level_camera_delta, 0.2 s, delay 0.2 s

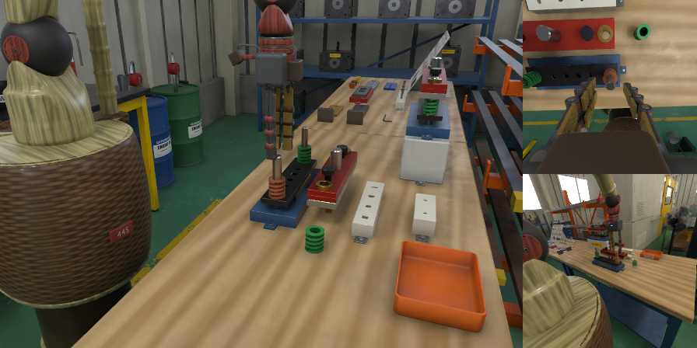R 26 265 776, 0 100 0, -35 0 -94, 50. Base. Camera 430, -1 39 92, 100 1 0

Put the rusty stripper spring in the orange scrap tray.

R499570499500500501500
